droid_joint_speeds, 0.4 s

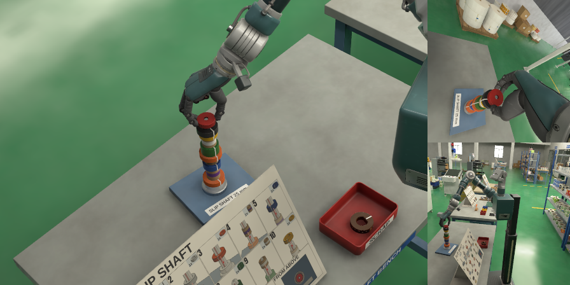R joints 129 11 -145 104 81 -17 67, 559 34 261, -1 0 -100, 83 55 -1, 34, tips 13 22 124, 24 72 125, 6 70 124, -10 43 56, -22 42 51. Torso joints 753. Base. Camera -86 976 1396, 38 -57 -73, -87 -48 -8

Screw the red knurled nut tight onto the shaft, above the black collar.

[-0.43, 0.07, 0.73, 0.01, -0.37, -1.66, 1.41, 0.80, 0.000, 0.000, 0.000, 0.000, 0.000, 0.000, 0.000, 0.000, 0.000, 0.000, 0.000, 0.000, 0.000, 0.000, 0.000, 0.003, 0.000, 0.000, 0.000]
